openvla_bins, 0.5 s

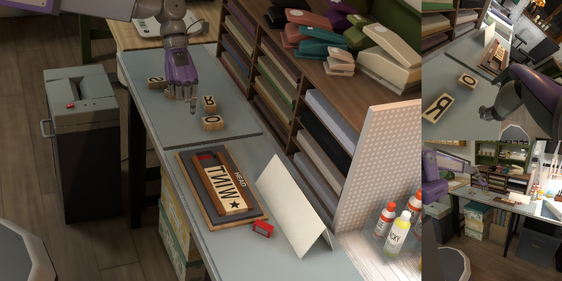R -55 -99 1393, 0 78 63, 27 61 -75, 35, tips 16 11 122, 15 84 123, 6 36 87, -9 31 78, -18 32 70. Base. Camera 1613, 8 -78 -61

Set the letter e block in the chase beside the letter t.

115 104 157 122 188 169 95 128 128 128 128 128 128 128 128 128 128 128 128 128 128 128 128 128 128
